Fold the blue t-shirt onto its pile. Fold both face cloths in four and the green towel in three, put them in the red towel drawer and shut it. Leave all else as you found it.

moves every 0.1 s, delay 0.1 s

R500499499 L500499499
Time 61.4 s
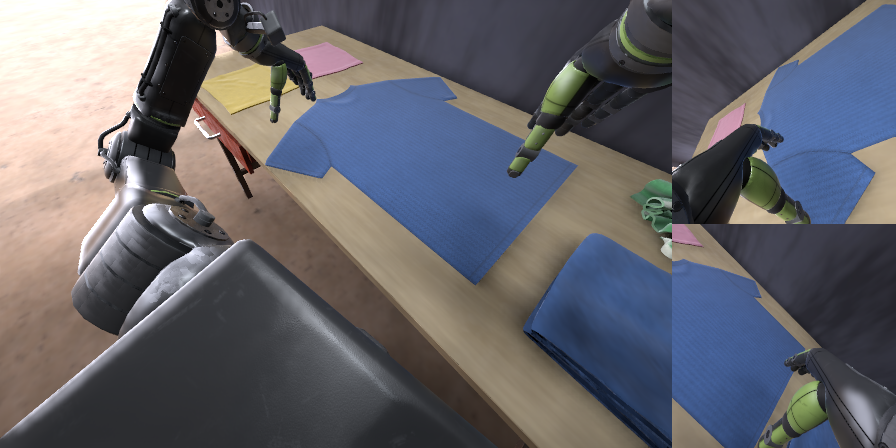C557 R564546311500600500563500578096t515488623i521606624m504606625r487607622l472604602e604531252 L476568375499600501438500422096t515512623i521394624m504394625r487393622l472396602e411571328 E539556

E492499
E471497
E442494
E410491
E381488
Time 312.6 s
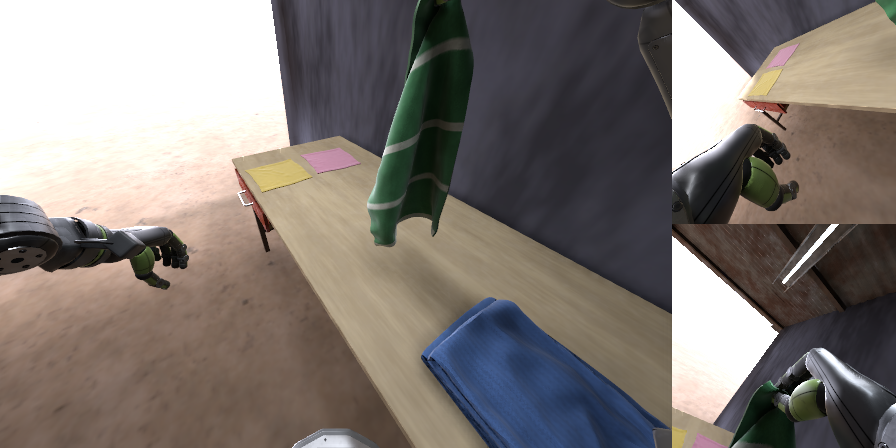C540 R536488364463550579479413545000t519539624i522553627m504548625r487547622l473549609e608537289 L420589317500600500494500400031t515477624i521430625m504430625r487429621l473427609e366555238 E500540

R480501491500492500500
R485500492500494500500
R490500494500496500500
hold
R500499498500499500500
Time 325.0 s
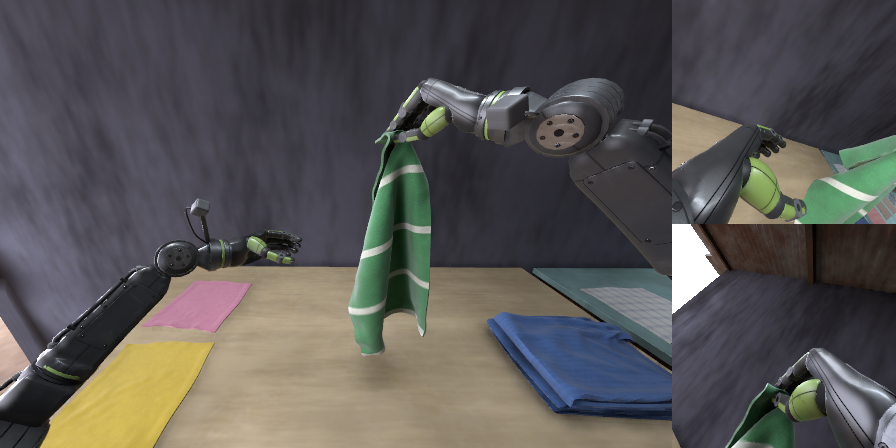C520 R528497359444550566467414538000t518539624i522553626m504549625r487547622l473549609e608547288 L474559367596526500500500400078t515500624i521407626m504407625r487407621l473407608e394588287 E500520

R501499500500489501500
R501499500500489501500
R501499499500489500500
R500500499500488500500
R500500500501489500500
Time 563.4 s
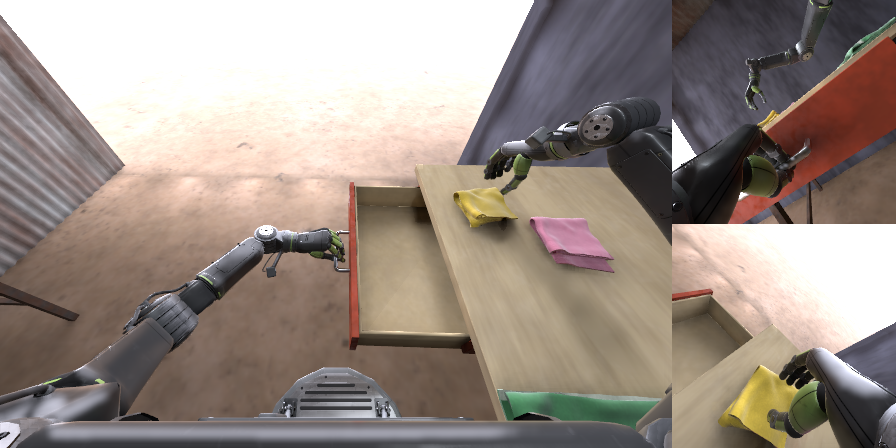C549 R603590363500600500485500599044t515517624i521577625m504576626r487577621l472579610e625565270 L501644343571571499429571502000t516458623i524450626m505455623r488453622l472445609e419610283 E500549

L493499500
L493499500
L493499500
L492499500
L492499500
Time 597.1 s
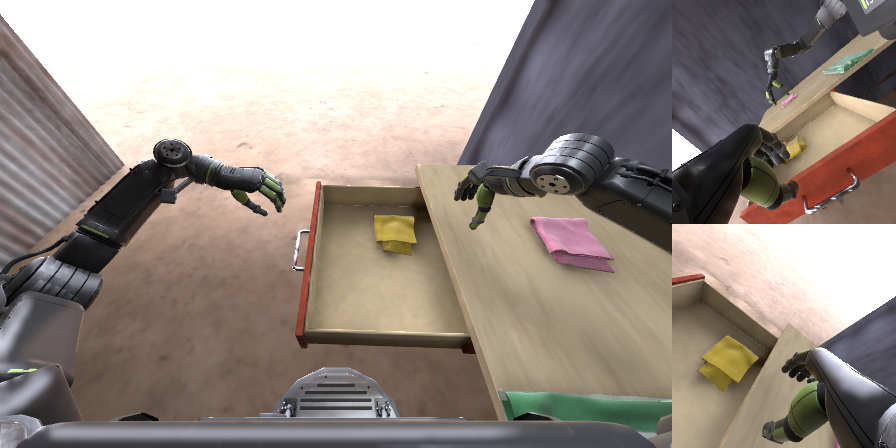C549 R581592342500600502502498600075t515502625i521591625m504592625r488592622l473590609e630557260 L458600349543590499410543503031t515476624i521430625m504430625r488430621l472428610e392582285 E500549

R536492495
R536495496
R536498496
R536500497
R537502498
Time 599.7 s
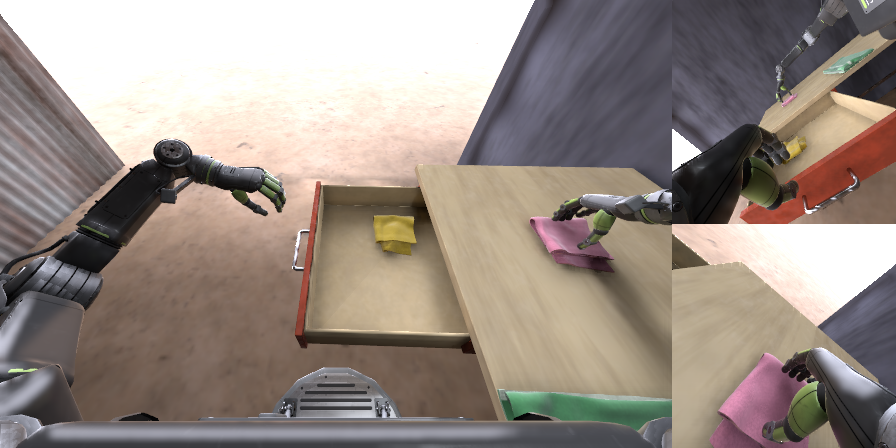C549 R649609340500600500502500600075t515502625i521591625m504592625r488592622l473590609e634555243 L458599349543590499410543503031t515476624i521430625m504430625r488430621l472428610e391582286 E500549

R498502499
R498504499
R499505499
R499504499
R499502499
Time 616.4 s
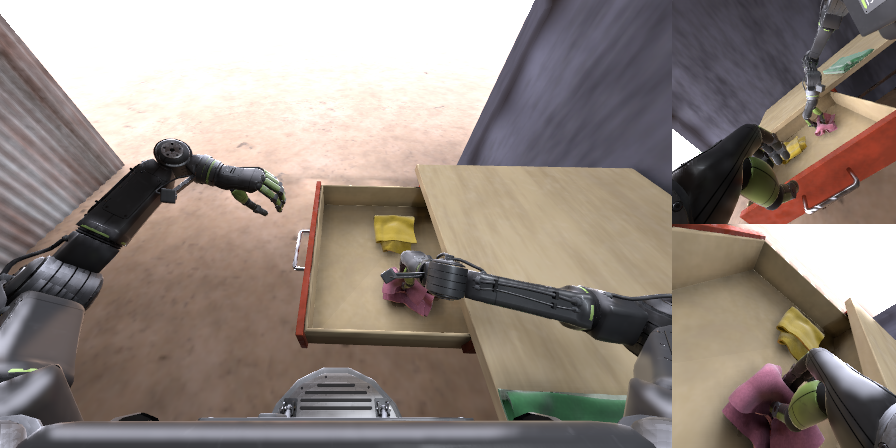C549 R549646326500600499502501600013t517527625i521557626m503553628r487548622l472588609e618584272 L458599349543590499410543503031t515476624i521430625m504430625r488430621l472428610e392582286 E500549

hold
hold
R500501498
R500502498
hold
hold
hold
R500502499
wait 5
R500502498501500500500t501536485i497483492m502485492r500499500
Rt499521494i498496498m501499497r499508501l500502499
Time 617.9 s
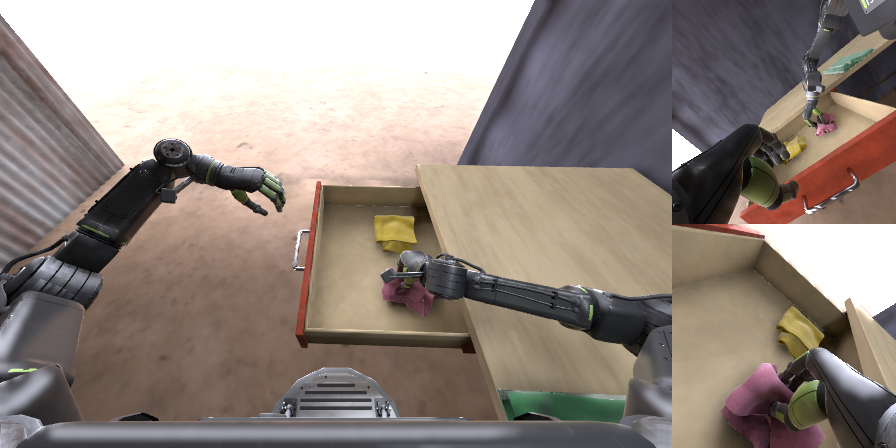C549 R549646326500600500502500600013t518527625i523557626m503553628r487549622l472588609e618585271 L458599349543590499410543503031t515476624i521430625m504430625r488430621l472428610e392582286 E500549

Rt497494500i499519501m500526501r497531503l500504499
Rt497476500i499528501m501534500r500539500l500505498
Rt496471500i499525500m501533497r501532498
Rt497473498i499525497m502522494r501513498
Rt498483497i499519496m502514494r501507498l501500500
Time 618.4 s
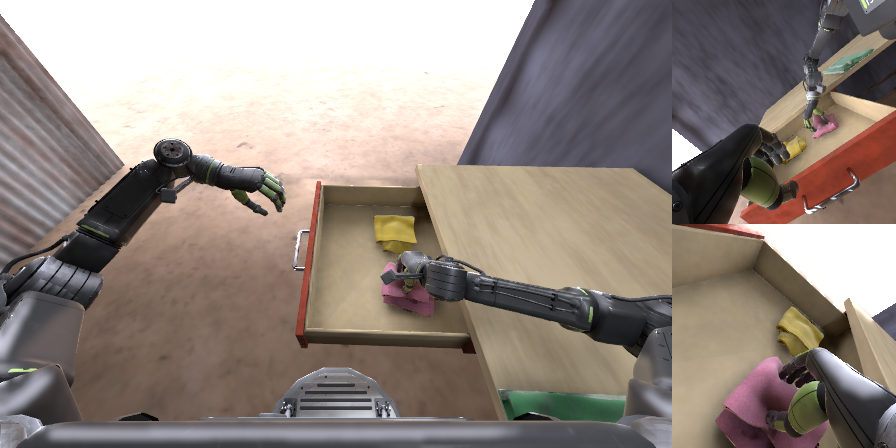C549 R549646326500600500502500600067t515505625i521585627m504589627r486588623l472593608e618585271 L458599349543590499410543503031t515476624i521430625m504430625r488430621l472428610e392582286 E500549

Rt499490497i499514496m500502499r501503499
Rt500499500i500501500m499497502r501498499l500496502
R500501499t501511502i501491502m499494502
Rt501519503i501486503m500495501r500496500l500497501
R500501499t501520502i500487502m500495501
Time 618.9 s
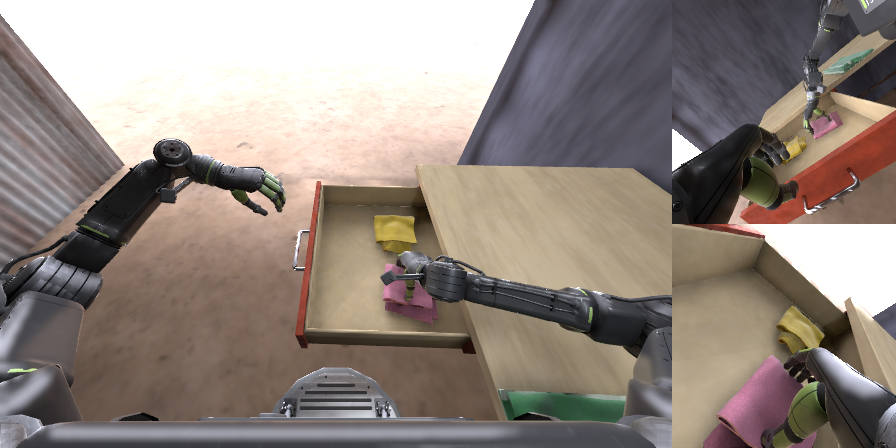C549 R549647326500600500502500600079t514499624i521594625m504592625r487588622l472590609e618585271 L458599349543590499410543503031t515476624i521430625m504430625r488430621l472428610e392582286 E500549

R500501500t501514500m500496500r500498500l500498500
R500502500t501506500i500496500r500497500l500497500
Rt501502499m500498499r500495500l500496500
Ri500498499m500497500r500494500l500495500
Rt500500499
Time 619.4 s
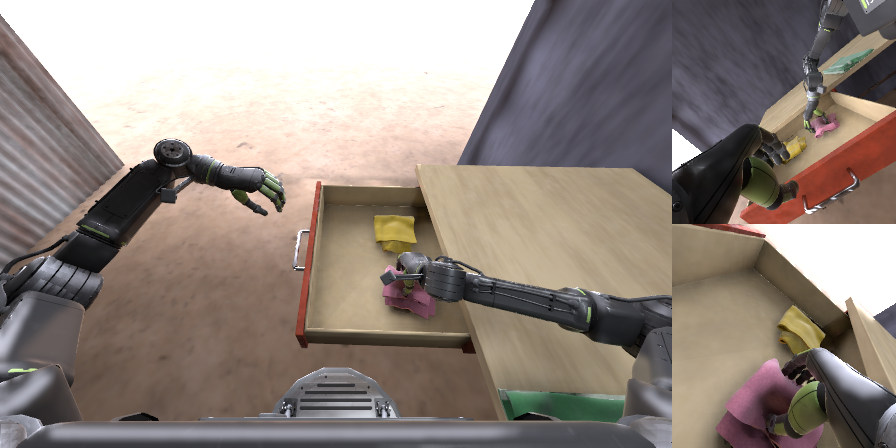C549 R549647326500600500502500600059t515511625i521584626m504587625r487583622l472585609e618585271 L458599349543590499410543503031t515476624i521430625m504430625r488430621l472428610e392582286 E500549

R501502499t500501500i500498500m500497501r500496500l500496500
Ri500498500m500497500r500496500l500497500
hold
Rl500498500
R500502499
Ri500499500r500499500
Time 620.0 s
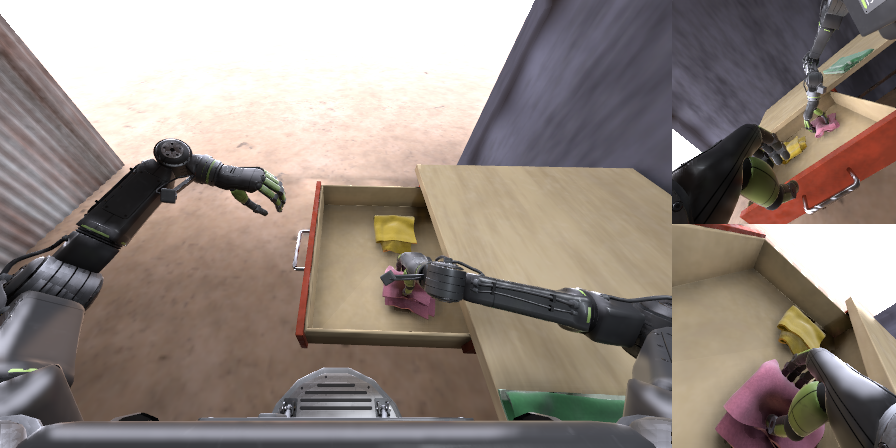C549 R549648326500600500502500600056t514511624i521582625m504582625r487577622l472579609e618585271 L458599349543590499410543503031t515476624i521430625m504430625r488430621l472428610e392582286 E500549

hold
R501502499
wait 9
Rt501501500
Rt500497500i500504500m500503500r500505500l500504500
Rt500491501i500510501m500510501r500514500l500513499
Rt500488500i500513500m500513500r500517500l500516498
Rt500487500i500510500m500510500r500514499l501510498
Rt501489499l501504498
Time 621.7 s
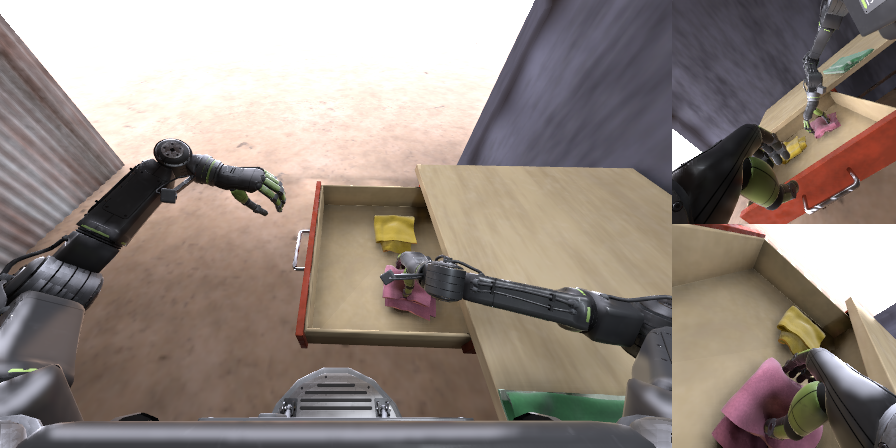C549 R549647326500600500502500600077t514502625i521594626m504595625r487594622l472594607e618585271 L458599349543590499410543503031t515476624i521430625m504430625r488430621l472428610e392582286 E500549

Rt501491499l500503499
hold
hold
R500502498
Rt500504501i500499500m500499500r500495500l500496502
R500501498t500510501i500497500m500498500
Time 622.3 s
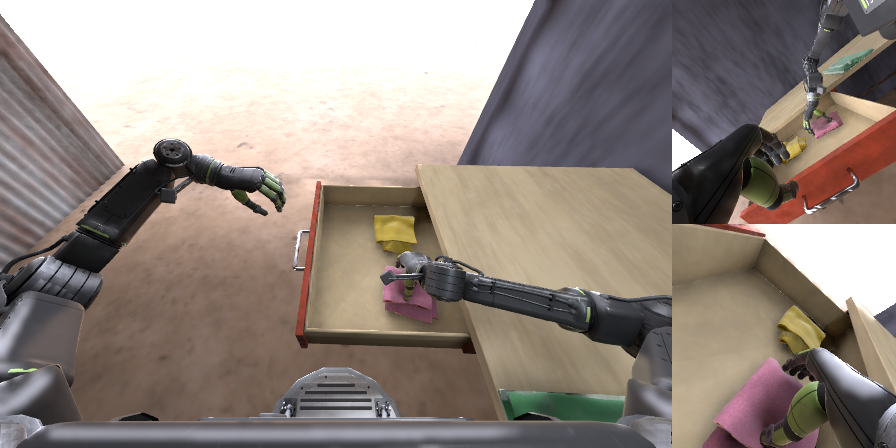C549 R549648326500600500502500600086t515495624i521596626m504596625r487597621l472597606e618585271 L458599349543590499410543503031t515476624i521430625m504430625r488430621l472428610e392582286 E500549

Rt501511501i500496500m500497500
R501501499t501510501r500498500
Rm500498500r500497500l500498501
Rt501505500m500498500
Rt500503500m500499500r500498500
R501500500r500498500l500499500
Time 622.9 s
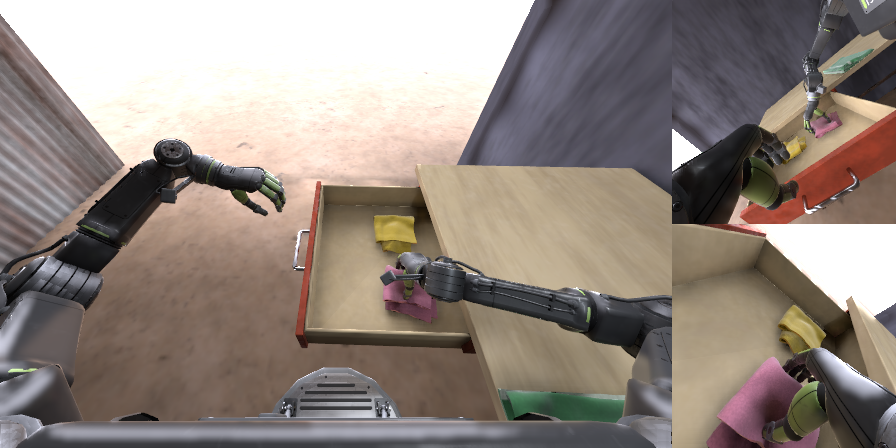C549 R549648326500600499502501600077t515500624i521592626m504592625r487589621l472591609e618585271 L458599349543590499410543503031t515476624i521430625m504430625r488430621l472428610e392582286 E500549

Rm500499500l500498500
Rt500502500
hold
Rr500499500
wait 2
R500496499
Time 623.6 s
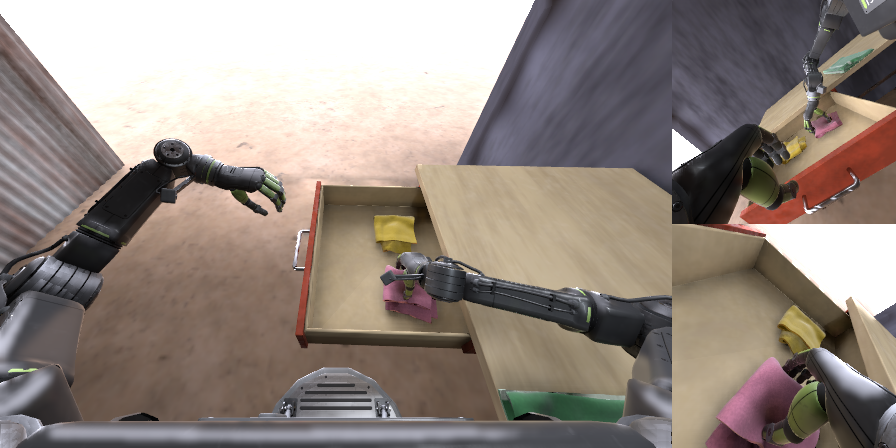C549 R549647326500600499502501600077t515500624i521592626m504591625r487587621l473585610e618585271 L458599349543590499410543503031t515476624i521430625m504430625r488430621l472428610e392582286 E500549

R501492499
R501487500
R500481500r500499500
R499476501l500503499
R498474502t500496500i500504500m500505500r500509500l499512496
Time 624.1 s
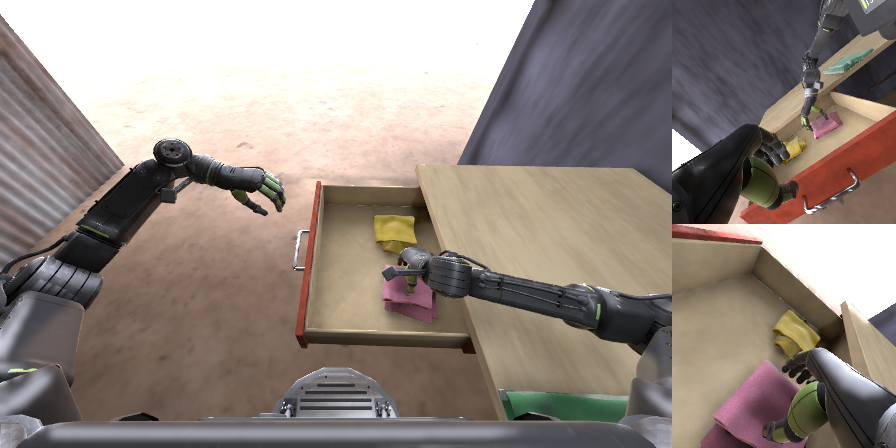C549 R549640326500600500502500600075t515502624i521592626m504591625r487587621l473585610e619582272 L458599349543590499410543503031t515476624i521430625m504430625r488430621l472428610e392582286 E500549

R497474504
R495474506498500500500
R494475509497500500500
R493476511497500499500
R492476512497500500500e490490519
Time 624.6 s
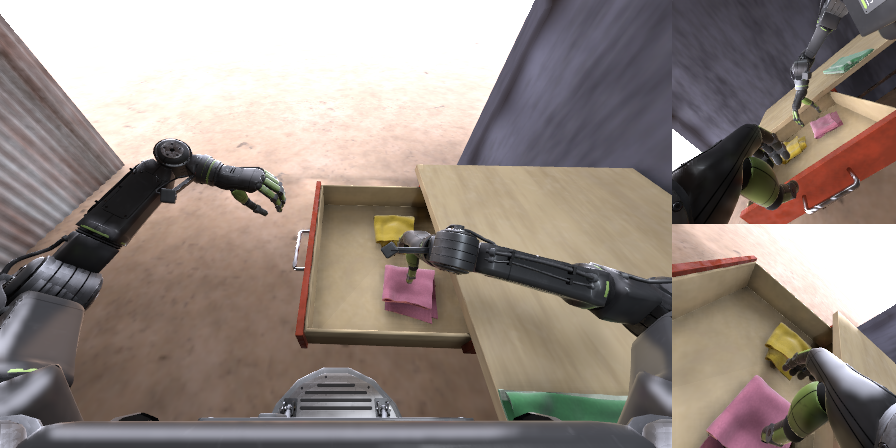C549 R546626330500600497502503600083t515498624i521596626m504596625r487596621l472597606e617579278 L458599349543590499410543503031t515476624i521430625m504430625r488430621l472428610e392582286 E500549

R492476512496500500500
R492477514496500500500
R492478515496500500500
R492480516495500500500
R492480517494500500500
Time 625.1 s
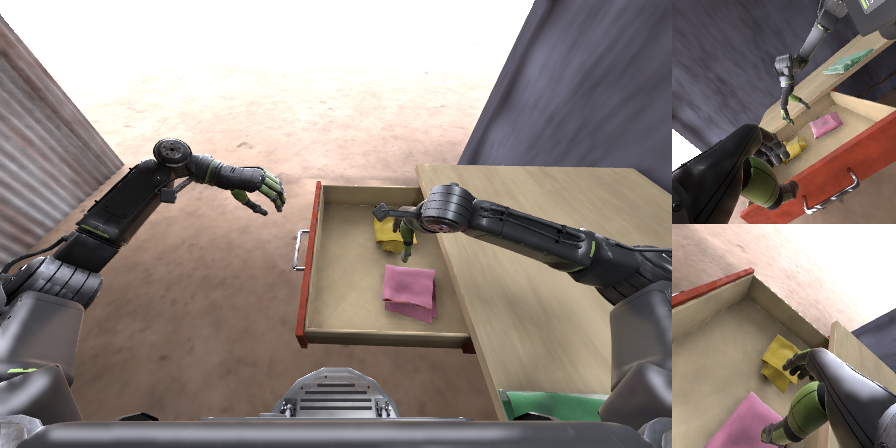C549 R542614338500599488503512599083t515498624i521596626m504596625r487596621l472597606e610574288 L458599349543590499410543503031t515476624i521430625m504430625r488430621l472428610e392582285 E500549

R492483515495500500500
R493485513496500500500
R496489510497500500500
R498492507498500500500
R499495503
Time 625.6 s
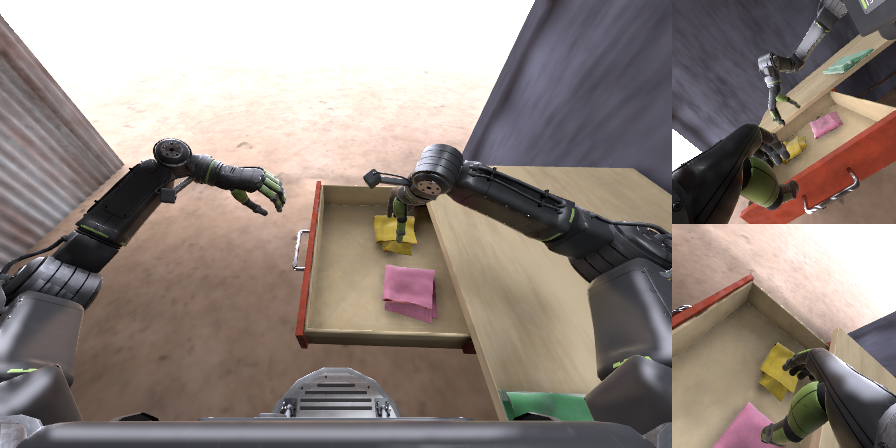C549 R539608344500598480502520598083t515498624i521596626m504596625r487596621l472597606e604571294 L458599349543590499410543503031t515476624i521430625m504430625r488430621l472428610e392582285 E500549

hold
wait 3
R501500499
hold
R501499499
hold
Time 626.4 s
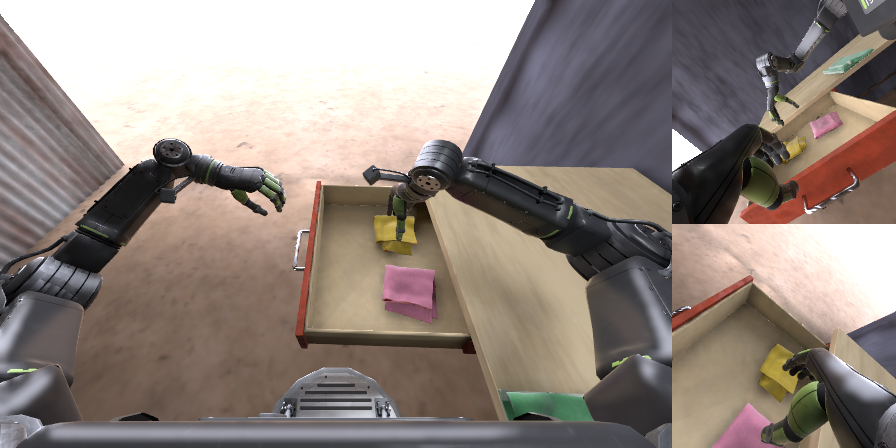C549 R539607344500598480502520598083t515498624i521596626m504596625r487596621l472597606e604570294 L458599349543590499410543503031t515476624i521430625m504430625r488430621l472428610e392582285 E500549

hold
R501499501 L505499499501499501500
R502499503 L510498498502499502500
R503499505 L516498498502500503500
R504499507501500500500 L521498498503500504500
R504499508502500500500 L526499498504500505500
